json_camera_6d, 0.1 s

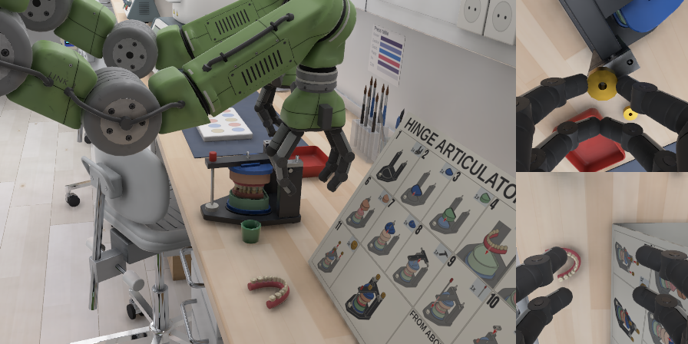R 78 12 915, -4 91 41, 96 -8 28, 53, tips 19 -34 147, 18 34 147, -18 34 146, -18 -34 146. L 50 -88 1179, -4 91 41, -95 -16 25, 18, tips 18 17 147, 18 -17 147, -18 -7 142, -18 5 142. Base. Camera 1396, 4 -91 -41
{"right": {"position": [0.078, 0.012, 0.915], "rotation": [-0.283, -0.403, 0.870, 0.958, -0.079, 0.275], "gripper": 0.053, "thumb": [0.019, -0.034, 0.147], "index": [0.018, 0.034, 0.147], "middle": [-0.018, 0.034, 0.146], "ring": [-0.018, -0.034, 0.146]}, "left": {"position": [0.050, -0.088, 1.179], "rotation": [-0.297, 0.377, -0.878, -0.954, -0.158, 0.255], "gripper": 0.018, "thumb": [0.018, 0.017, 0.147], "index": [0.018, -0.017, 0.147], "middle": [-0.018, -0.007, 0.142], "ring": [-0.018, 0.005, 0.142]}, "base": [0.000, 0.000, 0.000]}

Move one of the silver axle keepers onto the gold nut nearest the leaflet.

{"right": {"position": [0.078, 0.013, 0.915], "rotation": [-0.283, -0.403, 0.870, 0.958, -0.079, 0.275], "gripper": 0.053, "thumb": [0.019, -0.034, 0.147], "index": [0.018, 0.034, 0.147], "middle": [-0.018, 0.033, 0.146], "ring": [-0.018, -0.033, 0.146]}, "left": {"position": [0.041, -0.088, 1.179], "rotation": [0.220, 0.403, -0.888, -0.975, 0.052, -0.218], "gripper": 0.004, "thumb": [0.019, 0.001, 0.141], "index": [0.018, 0.003, 0.139], "middle": [-0.018, 0.002, 0.138], "ring": [-0.018, -0.003, 0.139]}, "base": [0.000, 0.000, 0.000]}
